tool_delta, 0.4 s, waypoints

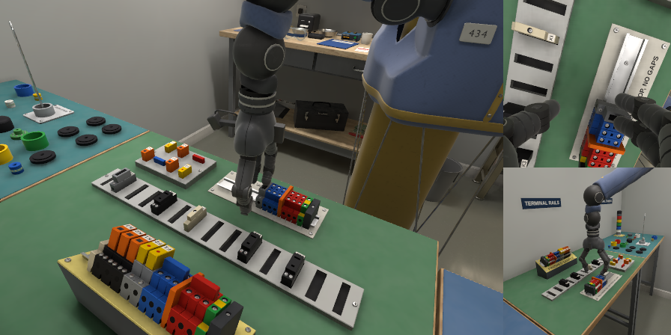R 21 352 439, 2 100 3, 31 -4 95, 69, tips 0 -46 177, 15 45 178, -15 46 175. Camera 418, 3 56 83, 100 -5 0

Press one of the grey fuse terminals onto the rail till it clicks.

R501500502505501501503t500498500i500502500m500500506
